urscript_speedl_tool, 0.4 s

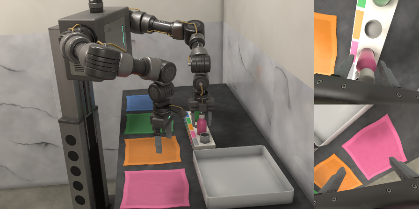R -9 672 1261, 0 100 0, -33 0 -95, 110. L 167 753 1583, 0 100 0, 100 0 5, 62. Base. Camera 855, -2 38 93, 100 5 0

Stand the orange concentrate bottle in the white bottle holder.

speedl(in_tool([0.000, 0.000, 0.000, 0.00, 0.00, 0.00]), a=5) # right
rq_move(0) # right
speedl(in_tool([0.051, 0.012, -0.176, 0.00, 0.00, -0.02]), a=5) # left
rq_move(112) # left
set_base([0.000, 0.000, 0.000])
